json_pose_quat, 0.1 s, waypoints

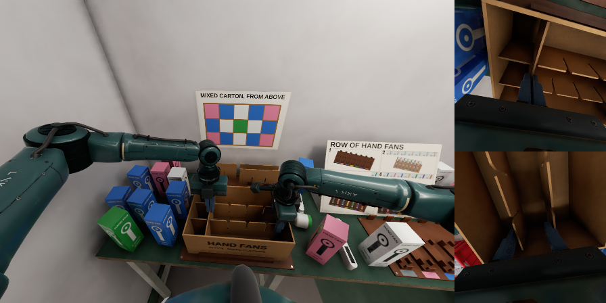R 405 -131 94, 0 0 -100, 100 2 0, 53. L 415 92 117, -21 0 -98, 1 -100 0, 2. Base. Head 5 36. Camera 117 8 577, 81 7 -59, 9 -100 0
{"right": {"position": [0.405, -0.131, 0.094], "rotation": [0.000, -0.701, -0.714, -0.003], "gripper": 0.053}, "left": {"position": [0.415, 0.092, 0.117], "rotation": [0.002, -0.995, -0.005, 0.104], "gripper": 0.002}, "base": [0.000, 0.000, 0.000], "head": [0.087, 0.630]}

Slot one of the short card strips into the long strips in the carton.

{"right": {"rotation": [-0.002, -0.700, -0.714, -0.006]}, "left": {"position": [0.415, 0.092, 0.106], "gripper": 0.000}, "head": [0.093, 0.629]}
